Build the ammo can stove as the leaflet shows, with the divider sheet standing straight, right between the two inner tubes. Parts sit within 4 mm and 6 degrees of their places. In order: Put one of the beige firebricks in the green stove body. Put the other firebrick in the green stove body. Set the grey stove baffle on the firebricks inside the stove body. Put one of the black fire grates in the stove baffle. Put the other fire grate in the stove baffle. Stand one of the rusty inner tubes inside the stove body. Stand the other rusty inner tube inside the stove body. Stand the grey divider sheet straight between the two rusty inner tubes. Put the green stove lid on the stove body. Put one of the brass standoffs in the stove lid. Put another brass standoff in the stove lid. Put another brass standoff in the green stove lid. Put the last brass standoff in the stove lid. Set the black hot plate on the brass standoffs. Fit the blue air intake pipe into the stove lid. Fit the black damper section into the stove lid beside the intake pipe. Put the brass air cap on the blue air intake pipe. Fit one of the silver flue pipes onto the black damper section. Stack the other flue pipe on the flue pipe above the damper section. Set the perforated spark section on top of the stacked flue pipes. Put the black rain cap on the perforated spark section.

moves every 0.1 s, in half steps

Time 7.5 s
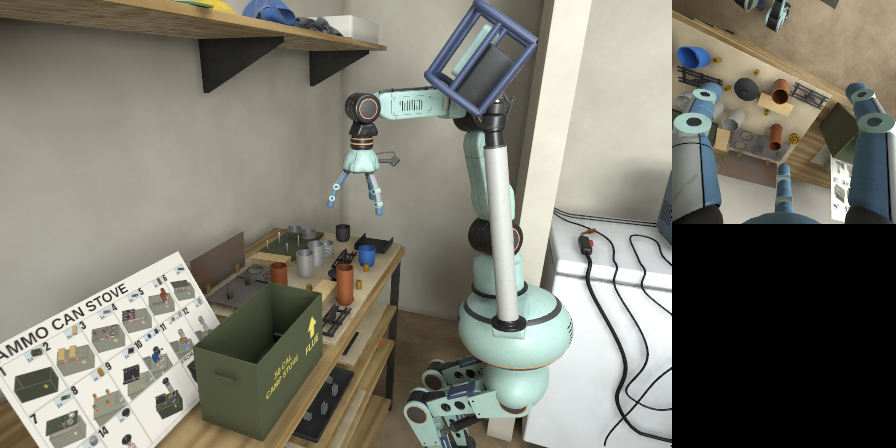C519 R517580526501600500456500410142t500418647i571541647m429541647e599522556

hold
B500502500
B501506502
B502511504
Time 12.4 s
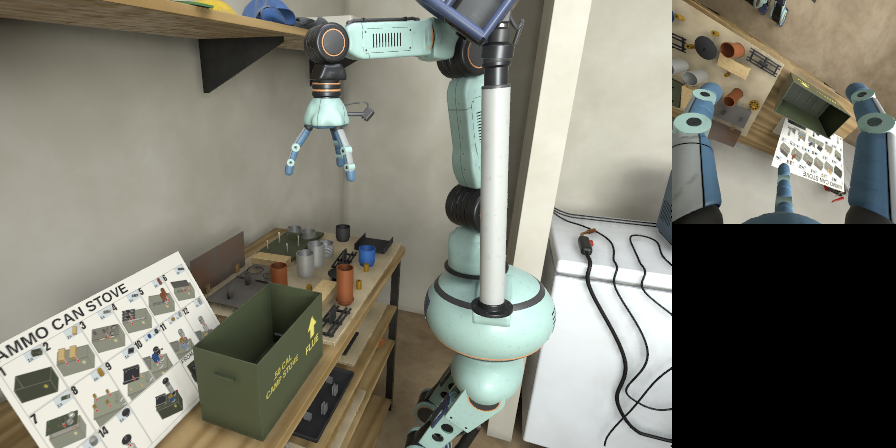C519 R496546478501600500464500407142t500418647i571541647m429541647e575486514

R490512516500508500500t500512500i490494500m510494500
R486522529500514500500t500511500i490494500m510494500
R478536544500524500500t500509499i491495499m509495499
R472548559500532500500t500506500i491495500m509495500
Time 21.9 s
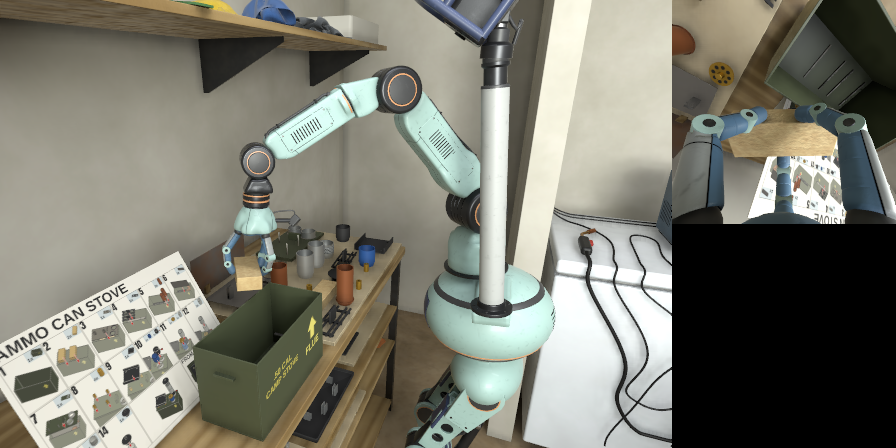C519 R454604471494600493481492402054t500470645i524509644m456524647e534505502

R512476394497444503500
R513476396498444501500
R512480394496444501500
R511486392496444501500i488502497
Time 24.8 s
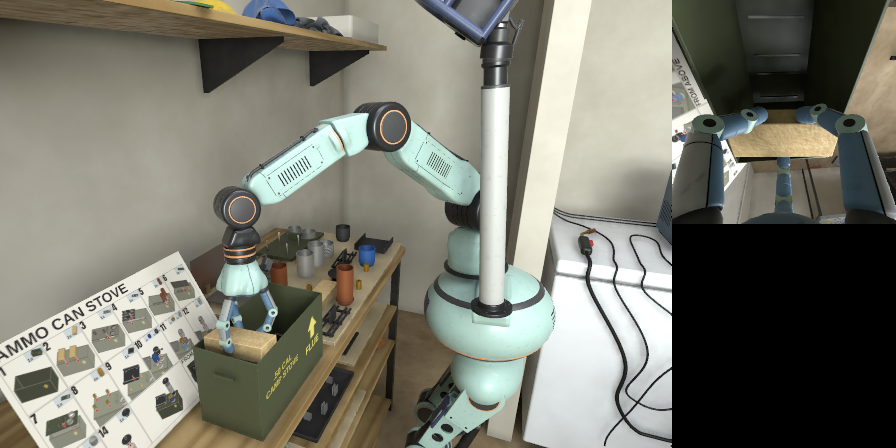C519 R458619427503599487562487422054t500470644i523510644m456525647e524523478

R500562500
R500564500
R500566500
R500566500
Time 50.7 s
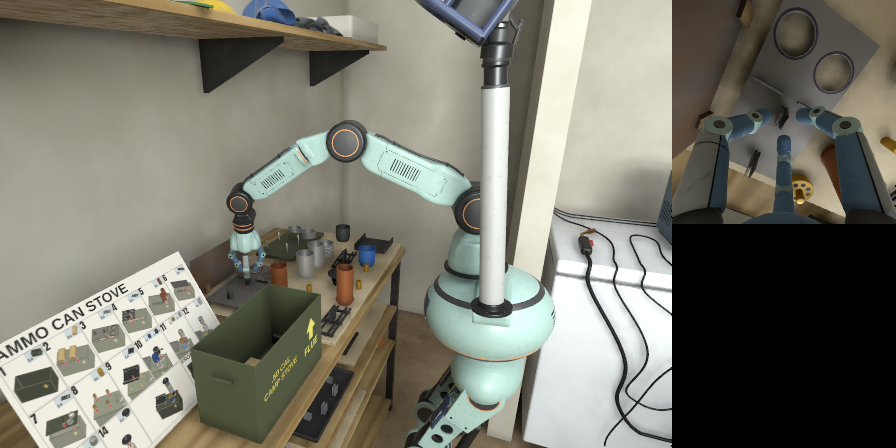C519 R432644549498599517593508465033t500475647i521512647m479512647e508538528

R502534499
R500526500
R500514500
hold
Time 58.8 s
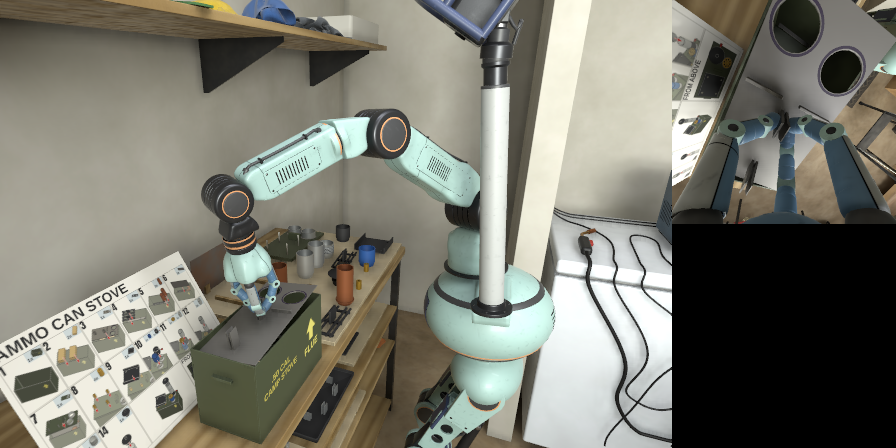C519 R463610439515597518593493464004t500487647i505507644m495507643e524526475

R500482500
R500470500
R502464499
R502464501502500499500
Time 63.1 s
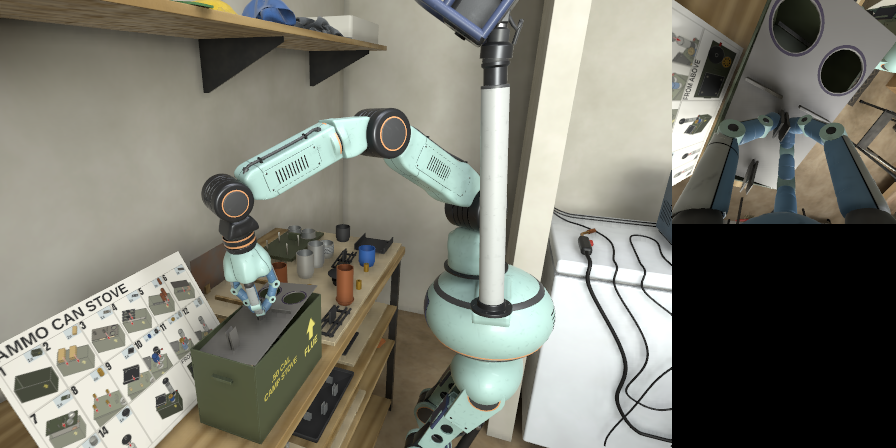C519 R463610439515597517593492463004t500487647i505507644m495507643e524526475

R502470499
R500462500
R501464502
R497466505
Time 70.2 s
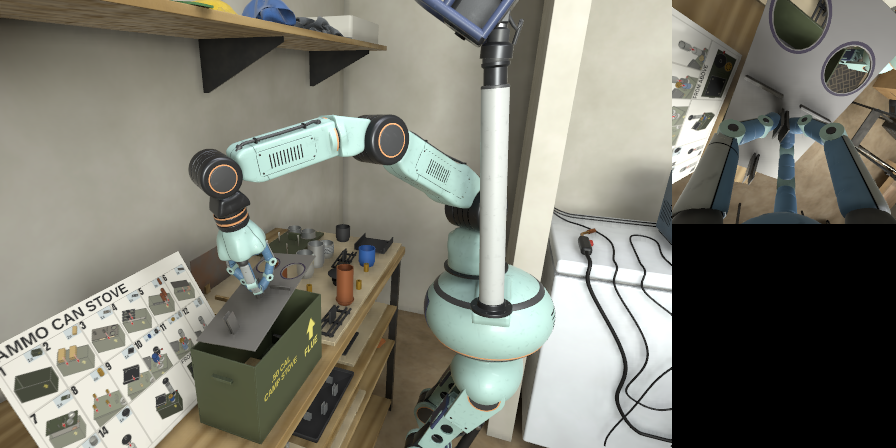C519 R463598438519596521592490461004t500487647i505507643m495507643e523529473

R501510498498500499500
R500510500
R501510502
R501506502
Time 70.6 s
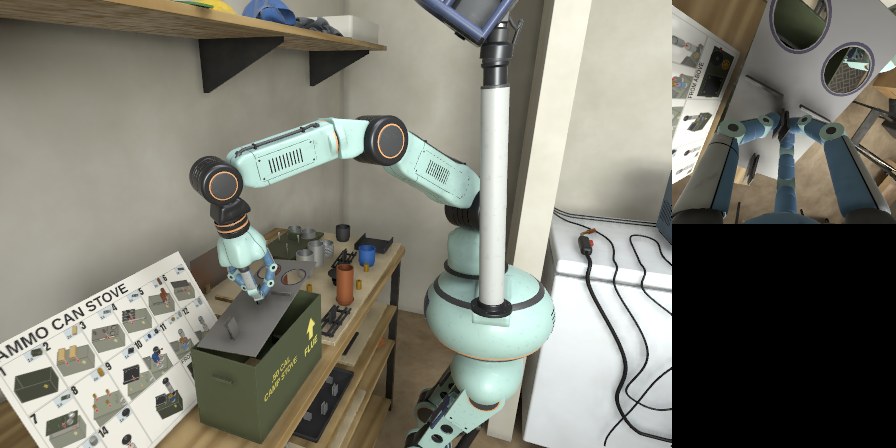C519 R463601438520596520592489461004t500487647i505507643m495507643e523529473

R498504501
R496502501
R494500502
hold
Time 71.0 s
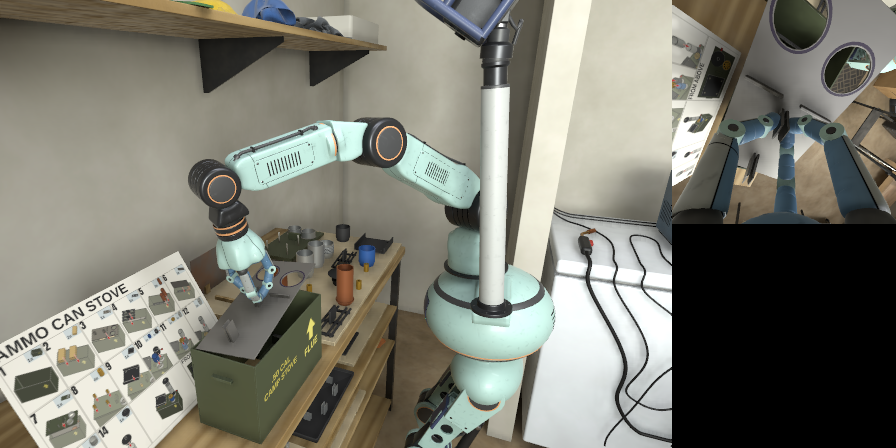C519 R462602438520596520592489461004t500487647i505507643m495507643e522530473

hold
hold
hold
hold
R501500502
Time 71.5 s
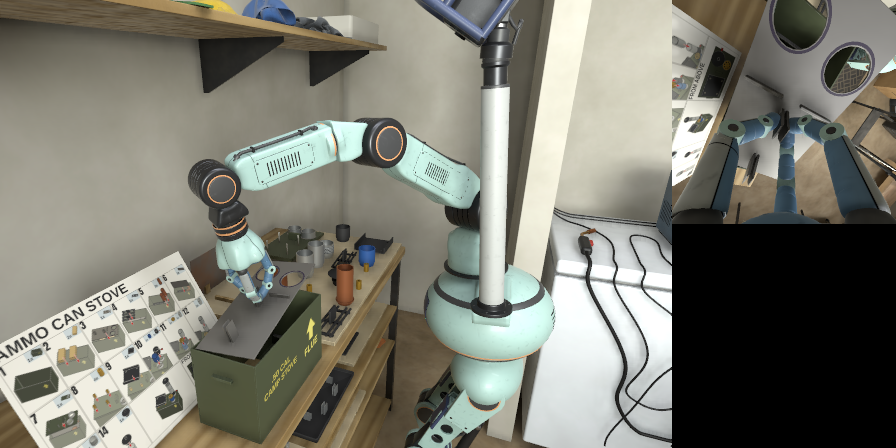C519 R462602438520596520592489461004t500487647i505507643m495507643e522530473

R501506502
R500510500
R500510500
R501508502
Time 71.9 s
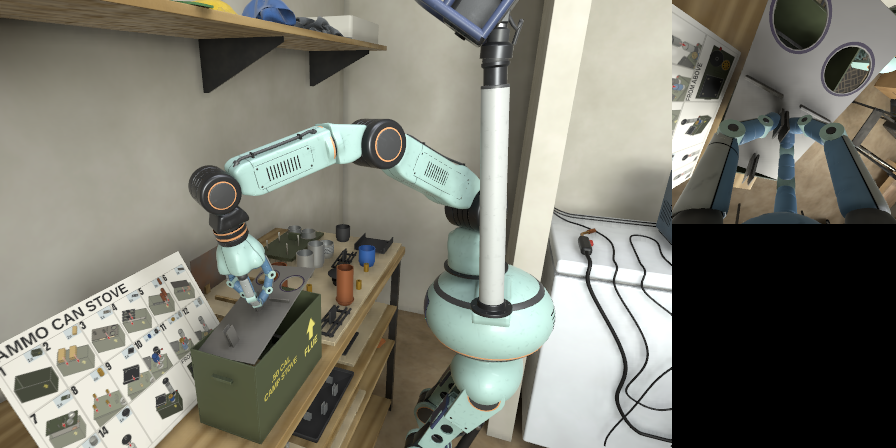C519 R462605439520596520592489461004t500487647i505507643m495507643e521531473

R501508502
R502510499
R502512499
R502512499
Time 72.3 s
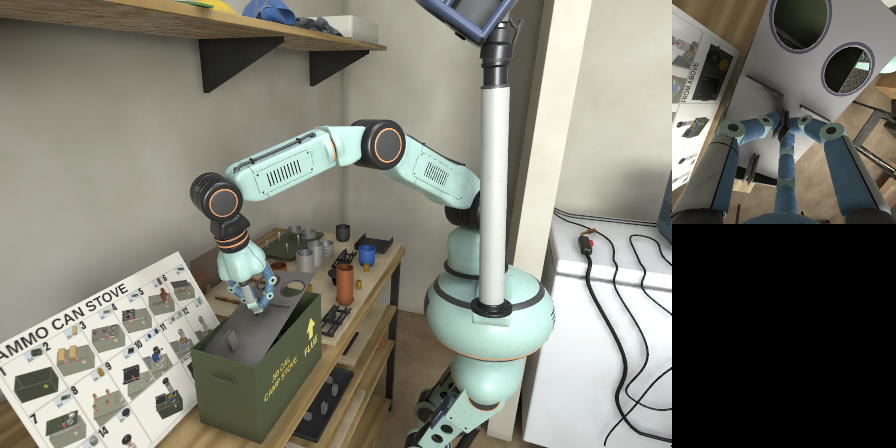C519 R462608439520596520592489461004t500487647i505507643m495507643e521531473

R502510499
R502504499
hold
hold
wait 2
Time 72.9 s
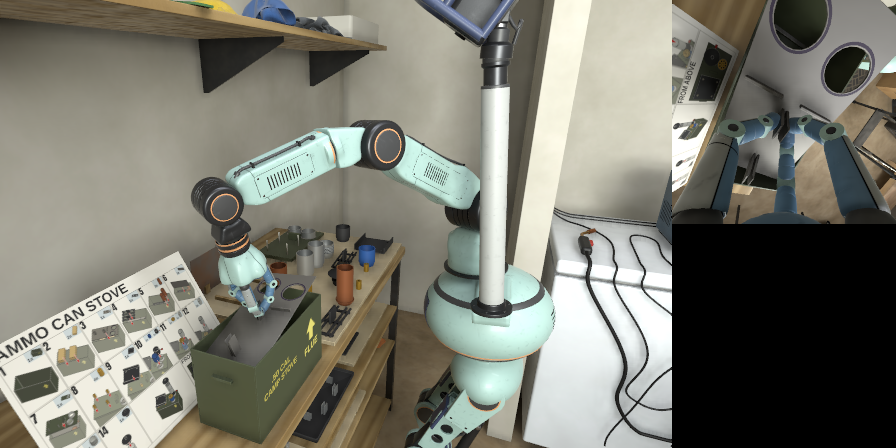C519 R462610439520596520592489461004t500487647i505507643m495507643e521531473

R500510500
R500524500501500502500
R501532502
R502534499499500502500
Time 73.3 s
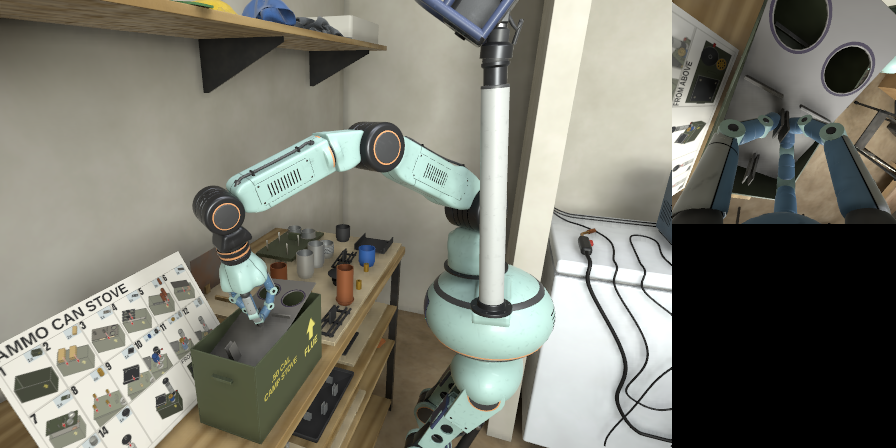C519 R462615439519596520592490461004t500487647i505507643m495507643e521532473

R502534499
R502532501498500501500
R501534502497500503500
R501538502495500506500
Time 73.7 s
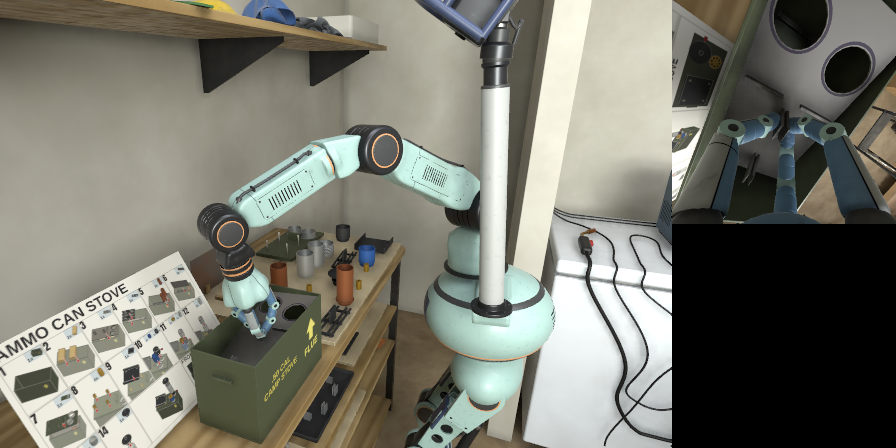C519 R463624439518597519592490462004t500487647i505507643m495507643e520534473

R502542501496500507500
R502542501496500507500
R502536501494498508500
R502528501493498506500
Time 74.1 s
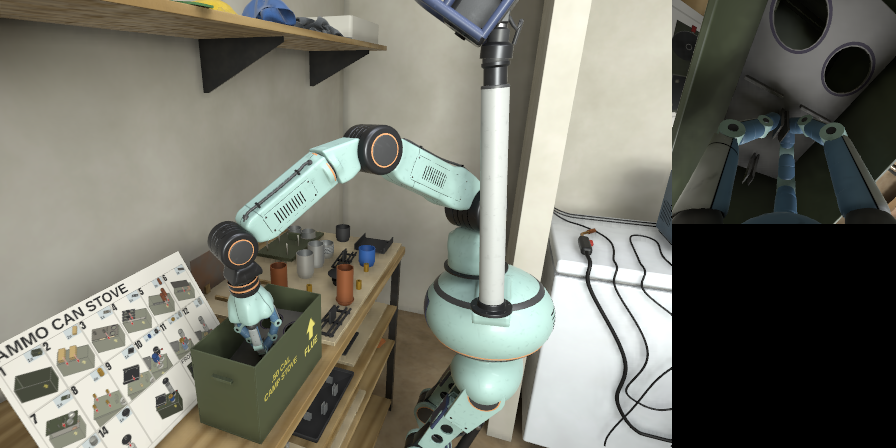C519 R463634439513598516592494462004t500487647i505507643m495507643e520533473

R503518503493500506500
R503510503493500506500
R502506501493500506500
R502506501495500506500
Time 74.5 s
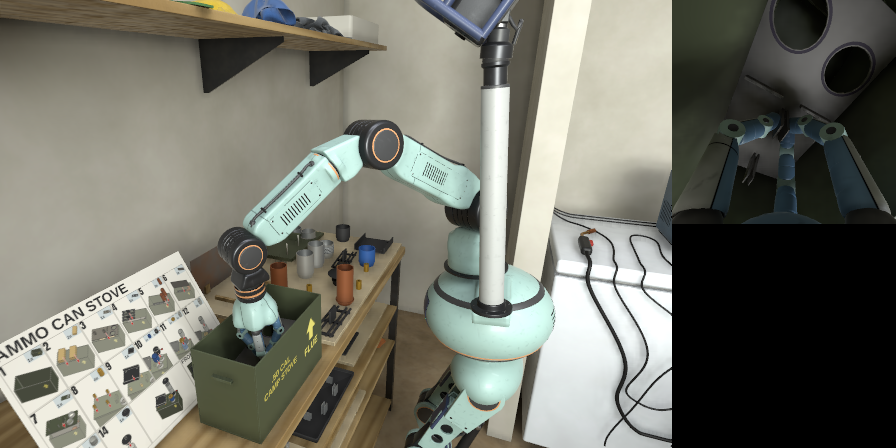C519 R464638439508599511593496463004t500487647i505507643m495507643e521531475

R503506503496500507500
R503506503494500508500
R503508503493500506500
R502506501493500506500
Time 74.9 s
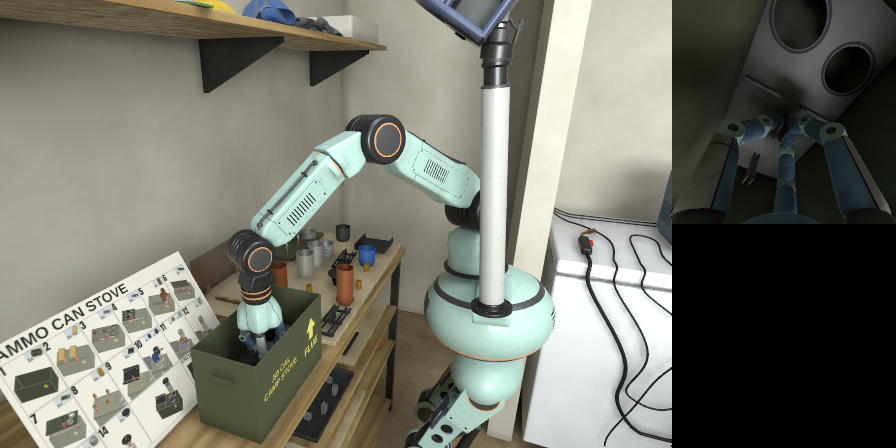C519 R464640440503600507593499463004t500487647i505507643m495507643e521529476

R502506501493500506500
R502506501493500506500
R503506503495498506500
R502504501495498506500
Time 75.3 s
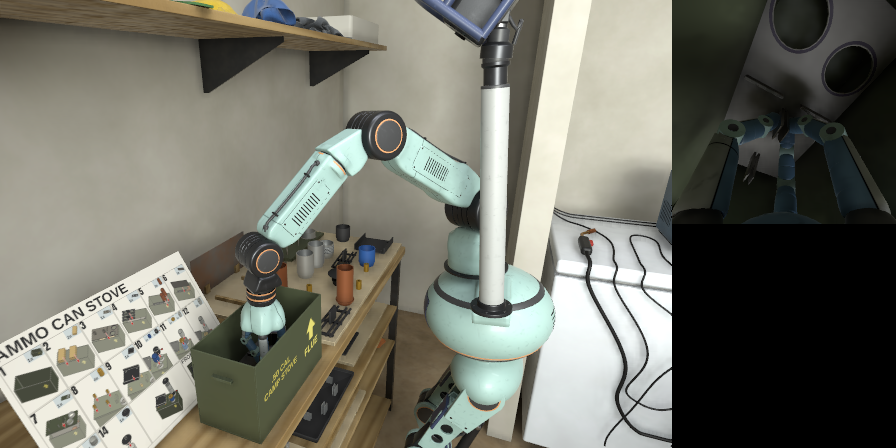C519 R464643440499600503593502463004t500487647i505507643m495507643e522527477

R502500499
hold
hold
hold
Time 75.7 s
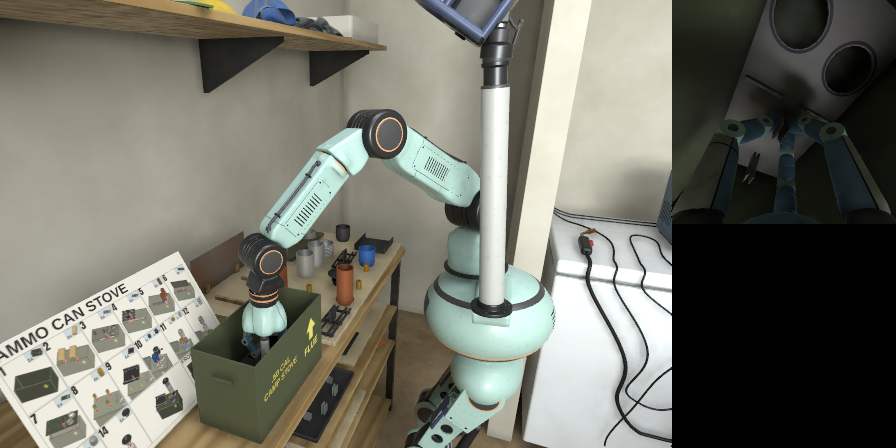C519 R464643440498600502593503464004t500487647i505507643m495507643e522526477

hold
R500498500
R500500500498502501500
R500504500497502503500
R502506501
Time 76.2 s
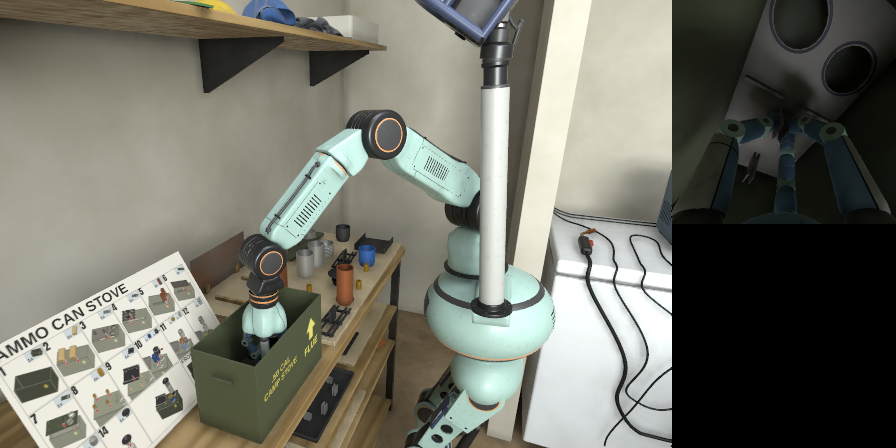C519 R464645440497600501593503463004t500487647i505507643m495507643e522527477

R502506501
R500506500
R500504500
hold
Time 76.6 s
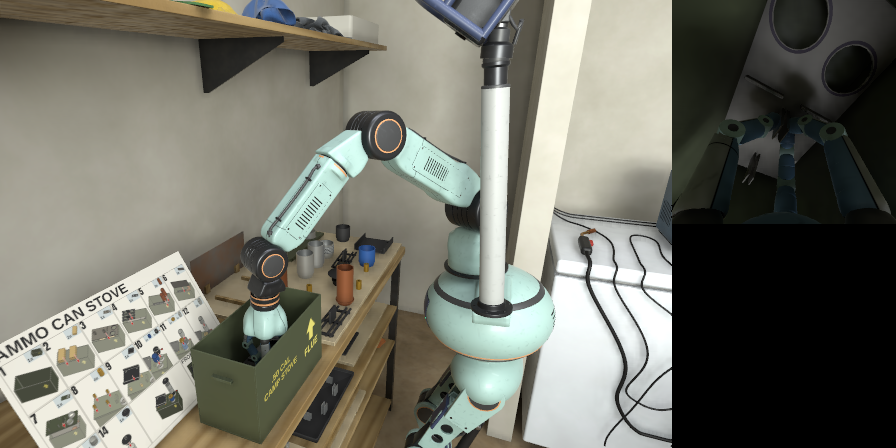C519 R464646440496600501593503463004t500487647i505507643m495507643e522527477

R500496500
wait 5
R500500500t500521487i481486484m519486484
Rt500507497i494496496m506496496
Rt500499500i501501500m499501500
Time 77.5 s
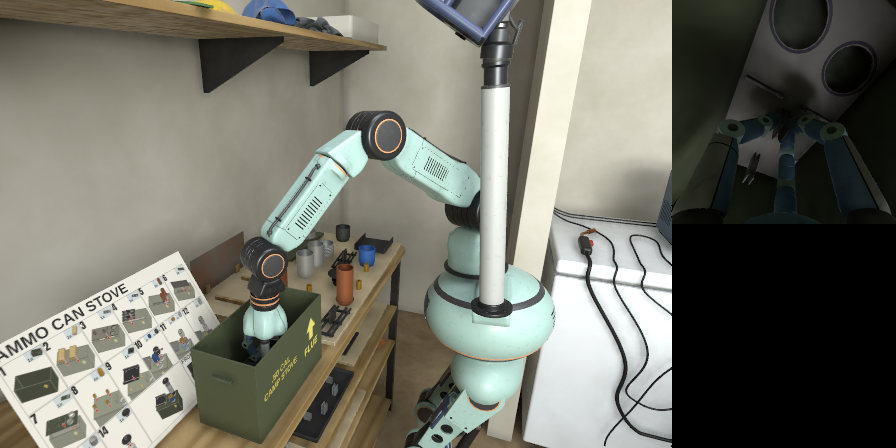C519 R464646440497600501593503463006t500486647i506508644m495508644e522527477

Rt500497500i503502500m497502500
Rt500495499i504502500m495502500
Rt500492499i508502501m491502501
Rt500494500i509502502m490502502
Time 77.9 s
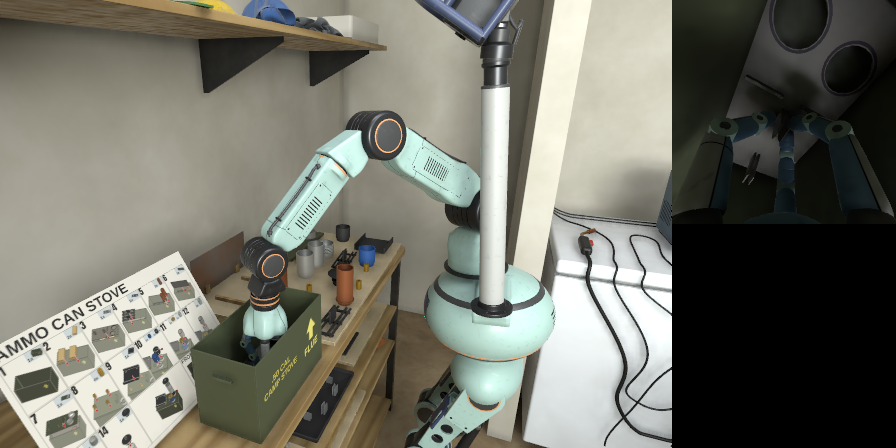C519 R464646440496600501593504463019t500479646i512510644m488510644e522527477

Rt500497500i508501502m492501502
R501498502
R501486502i503500501m497500501
R500470500
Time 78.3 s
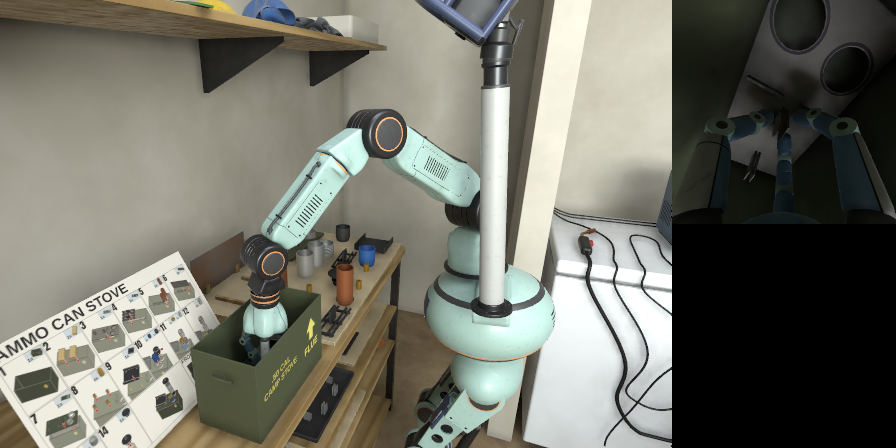C519 R464644440496600501593504463027t500478646i518511646m482511646e522526478

R500450500
R500434500
R500416500
R500410500
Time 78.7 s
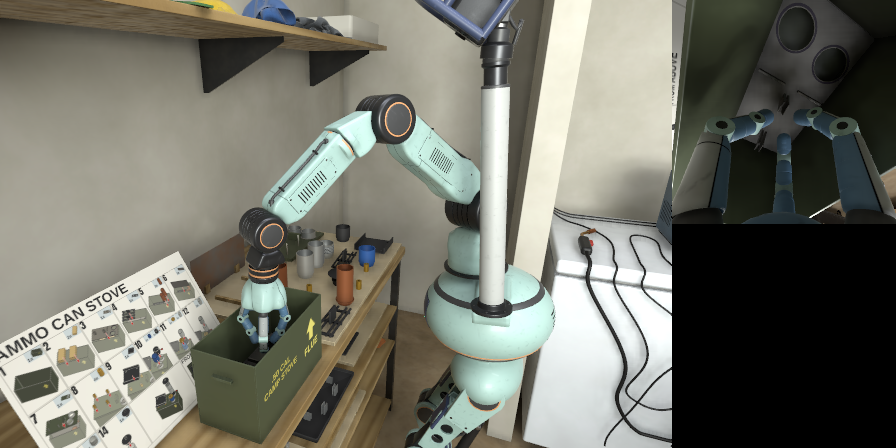C519 R464628440496600500593504463027t500478646i518511646m481511646e527519480

R500410500
R500420500
R498440501
R498460501
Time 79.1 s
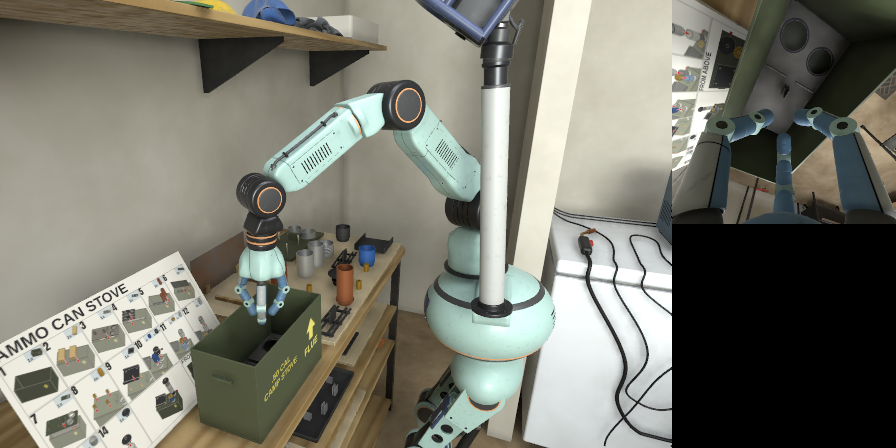C519 R464612440496600501593504463027t500478646i518511646m481511646e532513483

R500482500
hold
hold
hold
hold
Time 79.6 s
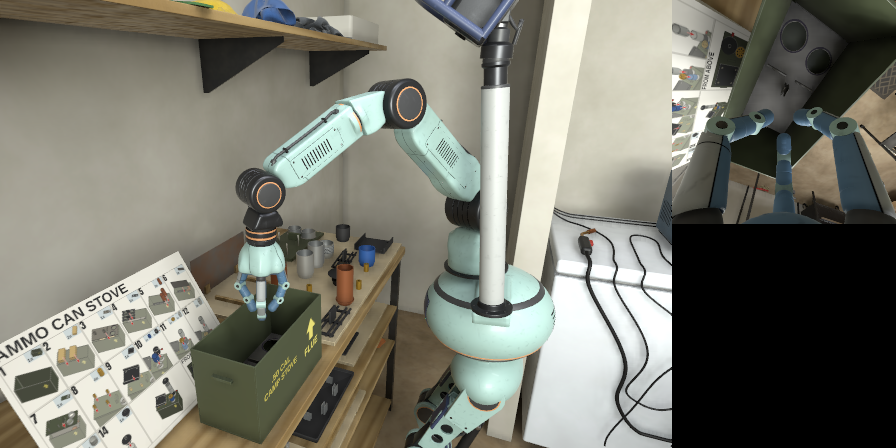C519 R464611440496600501593503463027t500478646i518511646m481511646e532512484

R506488513501500496500t500497500i504502500m497502500
R515476529500500494500
R531476553501500489500i503502500
R543484575502500485500
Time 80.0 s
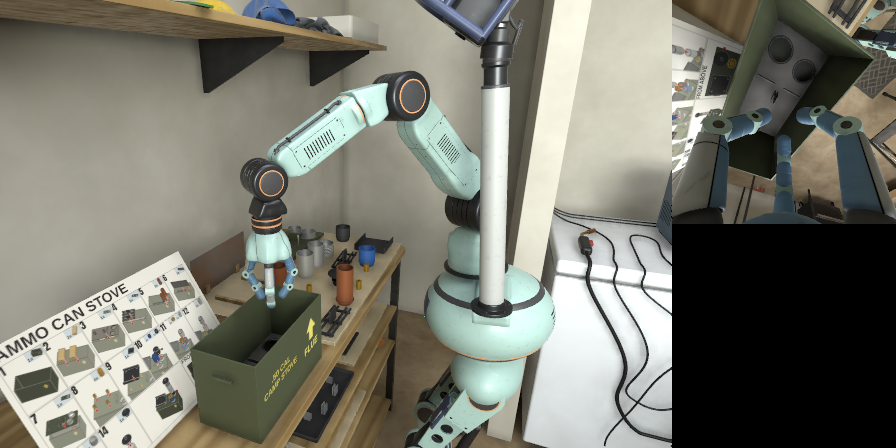C519 R469607449503600501593498463034t500475646i522513646m479512646e535508488

R547494586503500482500
R551500593503498482500
R554504595502498480500
R554506595504500480500
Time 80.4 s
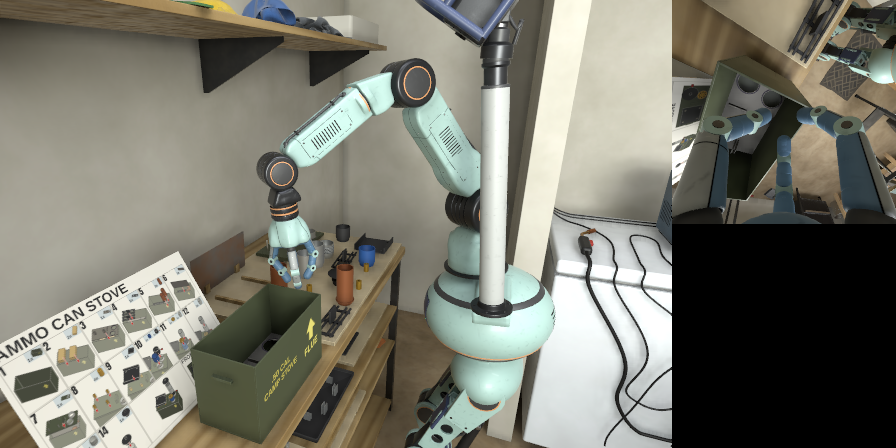C519 R481607469516599502592486463034t500475646i522513646m478513646e539502497

R551512593504500480500
R550520591502500480500
R549534588503500482500
R545550580504500484500
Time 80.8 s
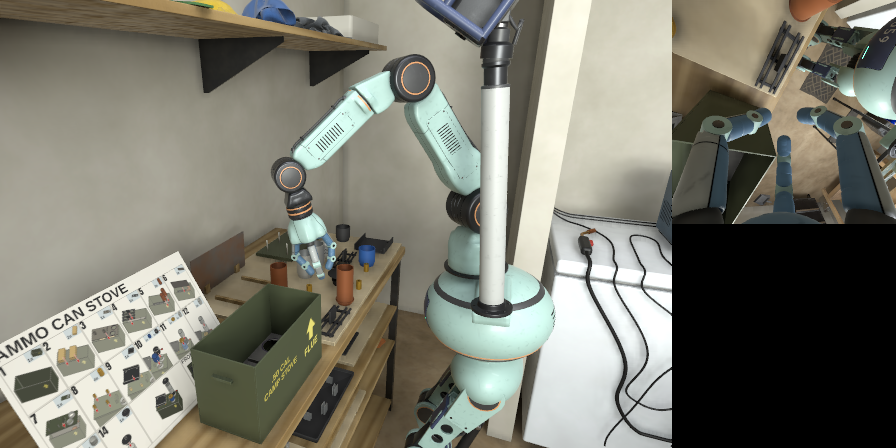C519 R493613489529596504589474463034t500475646i522513646m478513646e541499505

R539570568504500484500
R531584555502500487500
R519588536502498493500
R511586522
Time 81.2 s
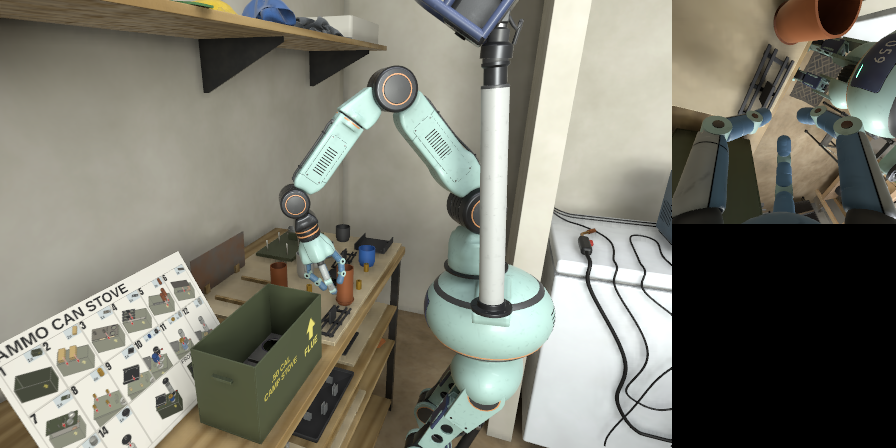C519 R499631499537593505587467463034t500475646i522513646m478513646e533505508

R505568509502500499500
R503546503
R501524502500500500500
hold
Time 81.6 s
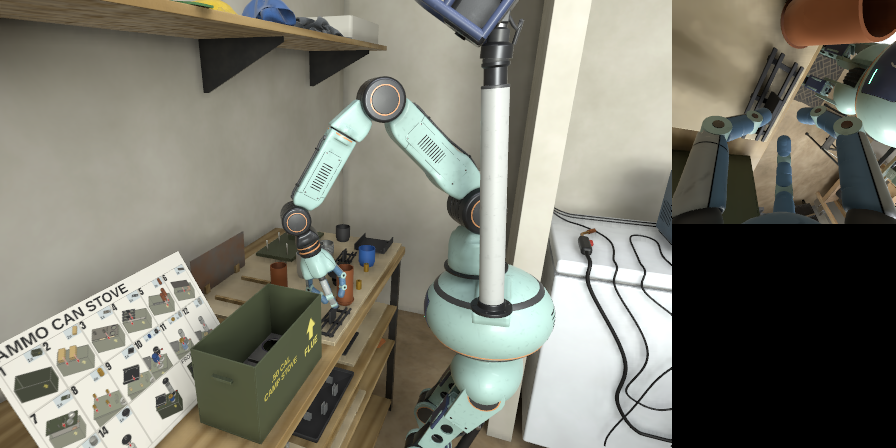C519 R500639500537593505587467463034t500475646i522513646m478513646e527511508

hold
hold
hold
R502512499
R504526499
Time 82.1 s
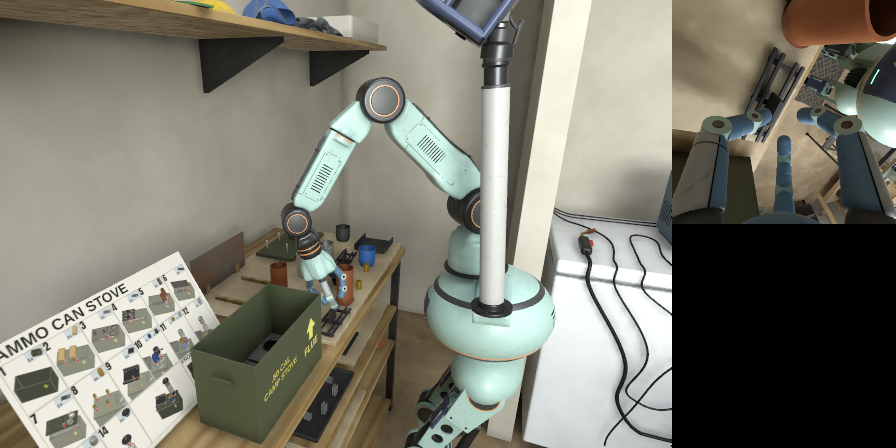C519 R500641500537593505587467463034t500475646i522513646m478513646e526511508

R502536499
R500536500
R500530500
R500522500
